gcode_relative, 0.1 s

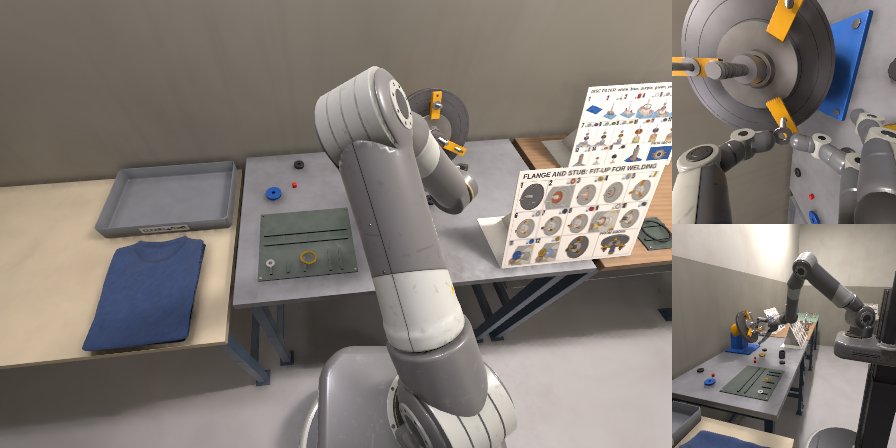R 733 -82 1056, 90 11 -42, -42 -4 -91, 17, tips 0 -23 158, 30 95 176, 0 18 160, -30 95 176. Base. Head 0 54. Camera 14 156 1694, 59 0 -81, 0 -100 0

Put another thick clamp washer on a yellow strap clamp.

G91 G1 X0.7 Y0.5 Z-0.8 A0.0 B0.0 C0.0 S2.4
